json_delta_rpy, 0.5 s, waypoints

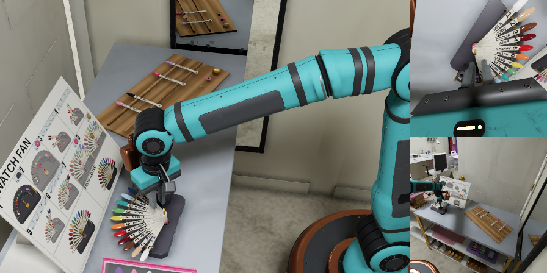R 691 -44 831, 0 0 -100, 85 53 0, 15. Camera 697 738 1729, -11 -74 -66, -99 12 3

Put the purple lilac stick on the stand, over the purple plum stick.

{"arm": {"position": {"x": -18.3, "y": -88.3, "z": 28.3}, "rotation": {"roll": 0.0, "pitch": 0.0, "yaw": 1.1}, "grip": 0.16}}
